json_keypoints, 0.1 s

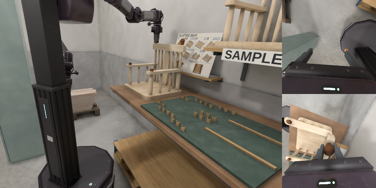R 711 -294 1157, 1 -1 -100, 98 -18 1, 31. L 187 269 758, -1 23 -97, -29 -93 -22, 110. Base. Camera -656 -798 1162, 86 40 -32, 43 -90 3
{"right": {"points": [710.0, -293.3, 1276.8, 686.3, -289.4, 1156.5, 736.5, -298.8, 1157.1]}, "left": {"points": [187.7, 241.9, 875.0, 167.9, 208.7, 744.2, 205.8, 329.8, 772.2]}, "base": [0.0, 0.0, 0.000]}

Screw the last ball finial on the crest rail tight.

{"right": {"points": [708.8, -293.5, 1276.8, 703.5, -288.2, 1156.6, 719.5, -300.2, 1157.1]}, "left": {"points": [187.8, 242.0, 874.8, 168.0, 208.9, 743.9, 205.9, 330.0, 772.1]}, "base": [-0.1, -0.2, 0.000]}
